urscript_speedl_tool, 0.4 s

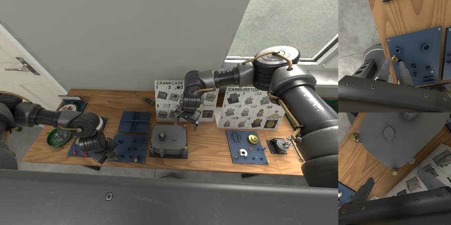R 93 611 337, 0 100 0, -81 0 59, 110. L -302 679 177, 0 100 0, 47 0 88, 22. Base. Head 3 56. Camera 750, 0 83 56, 100 0 0

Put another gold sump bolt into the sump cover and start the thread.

speedl(in_tool([0.002, 0.001, 0.001, 0.00, 0.00, 0.00]), a=5) # right
rq_move(0) # right
speedl(in_tool([0.001, 0.000, 0.002, 0.00, 0.00, -0.07]), a=5) # left
rq_move(204) # left
set_base([0.000, 0.000, 0.000])
set_head([0.00, 0.00])
